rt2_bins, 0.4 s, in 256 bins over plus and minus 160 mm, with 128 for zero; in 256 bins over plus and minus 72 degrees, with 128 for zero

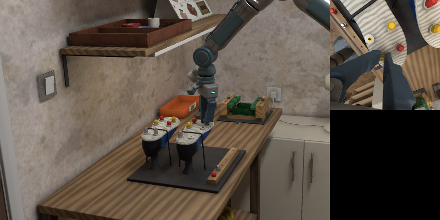R 615 -204 988, 3 -5 -100, 50 -87 6, 12. Camera 476 1542 1557, 16 -94 -29, -99 -15 -5

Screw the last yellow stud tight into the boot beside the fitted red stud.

0 126 127 128 128 128 81 230
